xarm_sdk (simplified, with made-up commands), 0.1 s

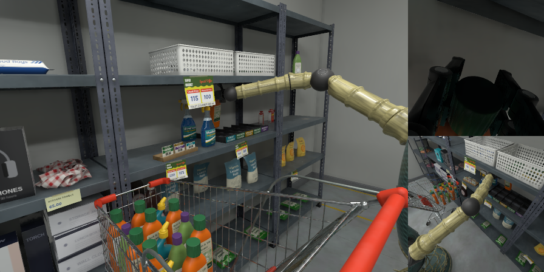R 1105 -552 655, 76 -64 -4, -64 -77 0, 38. Base. Camera 403 878 709, 48 -85 -21, -88 -48 -4
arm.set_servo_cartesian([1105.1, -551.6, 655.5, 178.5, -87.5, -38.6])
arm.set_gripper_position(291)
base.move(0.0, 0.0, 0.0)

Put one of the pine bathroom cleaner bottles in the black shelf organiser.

arm.set_servo_cartesian([1106.7, -550.4, 655.6, 178.5, -87.8, -38.5])
arm.set_gripper_position(217)
